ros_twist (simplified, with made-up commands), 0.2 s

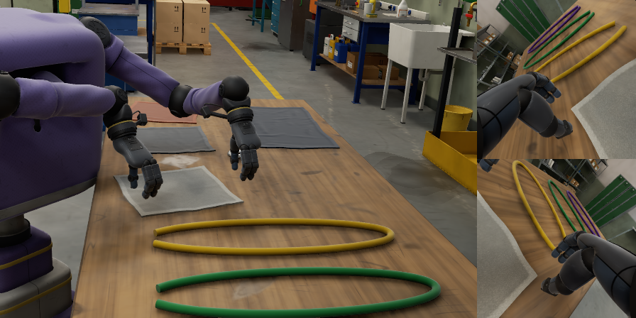R 469 53 76, -2 0 -100, 98 -19 -1, 44, tips 17 10 106, 26 69 107, 7 69 107. L 569 291 81, -2 1 -100, -89 46 2, 48, tips 17 -8 106, 26 -72 107, 7 -72 107. Camera 1350 -832 592, -54 77 -33, 81 59 6

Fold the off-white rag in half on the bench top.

right_twist: {linear: {x: 0.000, y: 0.000, z: 0.000}, angular: {x: 0.00, y: 0.00, z: 0.00}}
right_gripper: {position: 0.038}
right_thumb: {thumb_x: 0.000, thumb_y: 0.019, thumb_z: -0.005}
right_index: {index_x: 0.000, index_y: -0.023, index_z: -0.005}
right_middle: {middle_x: 0.000, middle_y: -0.013, middle_z: -0.005}
left_twist: {linear: {x: 0.016, y: -0.012, z: -0.012}, angular: {x: 0.02, y: -0.01, z: -0.04}}
left_gripper: {position: 0.042}
left_thumb: {thumb_x: 0.000, thumb_y: -0.010, thumb_z: 0.000}
left_index: {index_x: 0.000, index_y: 0.000, index_z: 0.000}
left_middle: {middle_x: 0.000, middle_y: 0.000, middle_z: 0.000}
